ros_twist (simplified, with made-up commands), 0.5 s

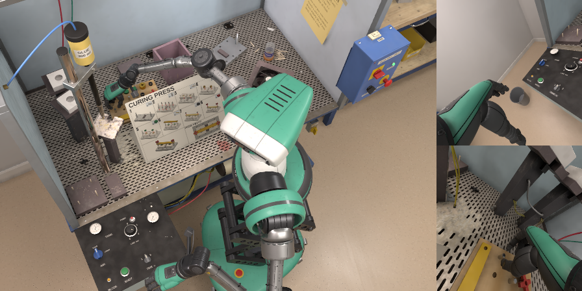R 565 -554 56, 5 0 -100, 99 15 5, 10, tips 15 29 125, 16 64 125, 6 44 74, -10 40 66, -22 39 60. L 410 314 254, 0 0 -100, -100 0 0, 96, tips 15 12 123, 21 -106 124, 4 -106 125, -13 -107 122, -28 -104 102. Base. Camera 366 724 1758, -12 -50 -86, -99 17 4

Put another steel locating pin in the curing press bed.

right_twist: {linear: {x: 0.003, y: 0.002, z: -0.027}, angular: {x: 0.00, y: 0.00, z: 0.02}}
right_gripper: {position: 0.010}
right_thumb: {thumb_x: 0.000, thumb_y: 0.000, thumb_z: 0.000}
right_index: {index_x: 0.000, index_y: 0.000, index_z: 0.000}
right_middle: {middle_x: 0.000, middle_y: 0.000, middle_z: 0.000}
right_ring: {ring_x: 0.000, ring_y: 0.000, ring_z: 0.000}
right_little: {little_x: 0.000, little_y: 0.000, little_z: 0.000}
left_twist: {linear: {x: 0.000, y: 0.000, z: 0.000}, angular: {x: 0.00, y: 0.00, z: 0.00}}
left_gripper: {position: 0.096}
left_thumb: {thumb_x: 0.000, thumb_y: 0.000, thumb_z: 0.000}
left_index: {index_x: 0.000, index_y: 0.000, index_z: 0.000}
left_middle: {middle_x: 0.000, middle_y: 0.000, middle_z: 0.000}
left_ring: {ring_x: 0.000, ring_y: 0.000, ring_z: 0.000}
left_little: {little_x: 0.000, little_y: 0.000, little_z: 0.000}
cmd_vel: {linear: {x: 0.000, y: 0.000}, angular: {z: 0.000}}
